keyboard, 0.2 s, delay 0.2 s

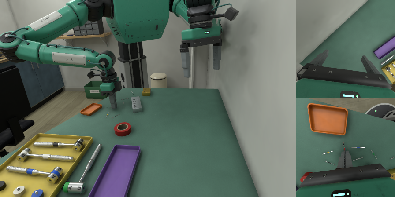R -184 385 737, 1 100 0, 17 0 99, 1. L 155 180 545, 6 99 -14, -87 -2 -49, 110. Camera 401, -3 44 90, 100 7 0

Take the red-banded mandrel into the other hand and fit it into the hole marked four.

R> d2 x1 L> d3
